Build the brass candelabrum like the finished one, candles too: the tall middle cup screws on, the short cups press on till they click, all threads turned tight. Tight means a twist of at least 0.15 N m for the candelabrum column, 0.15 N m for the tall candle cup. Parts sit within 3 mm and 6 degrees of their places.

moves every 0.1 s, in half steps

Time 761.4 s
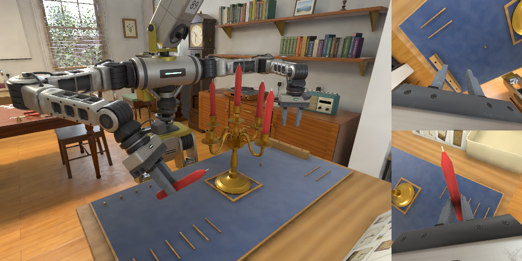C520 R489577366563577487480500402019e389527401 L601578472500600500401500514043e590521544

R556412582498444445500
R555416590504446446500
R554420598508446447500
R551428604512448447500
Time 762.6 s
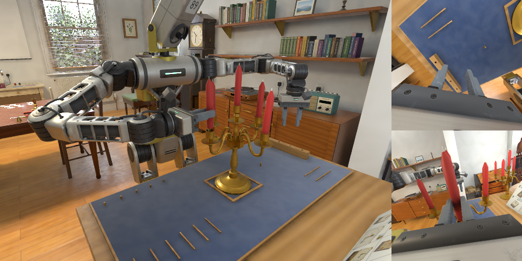C520 R513545413583495555555500417019e398549402 L601578472500600500401500514043e590521544

hold
R498502498
R498508498
R498512498
R500512500
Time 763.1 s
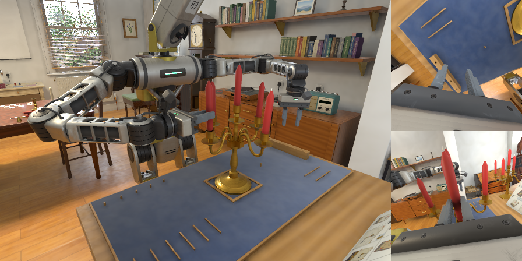C520 R513546413583496555555500417019e397550402 L601578472500600500401500514043e590521544

R500512500
R502512500
R502512500
R500512500
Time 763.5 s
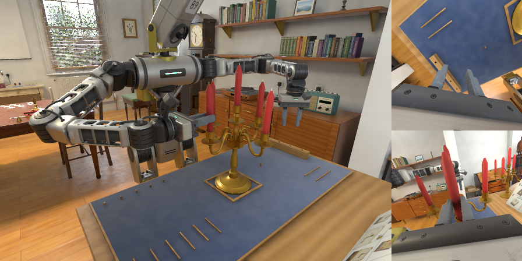C520 R513549413583495555555500417019e398551402 L601578472500600500401500514043e590521544

R500512500
R500510500
R500510502
R500512502
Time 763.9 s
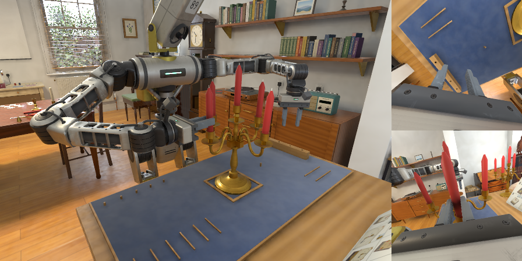C520 R513552413583496555555500417019e398552403 L601578472500600500401500514043e590521544

R500510500
R500506500
hold
hold
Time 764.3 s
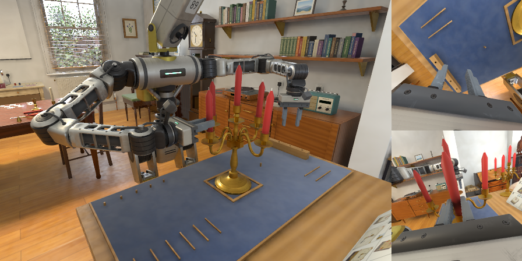C520 R513553413583495555555499417019e398552403 L601578472500600500401500514043e590521544

R502502500500500500513
hold
hold
hold
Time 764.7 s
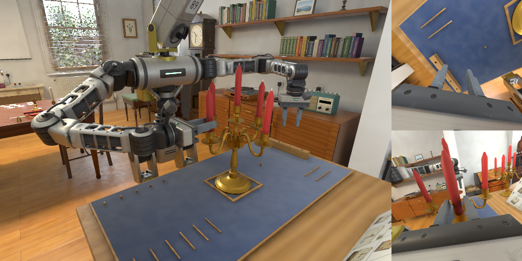C520 R513553413583495555555500417032e398553403 L601578472500600500401500514043e590521544

hold
hold
hold
hold
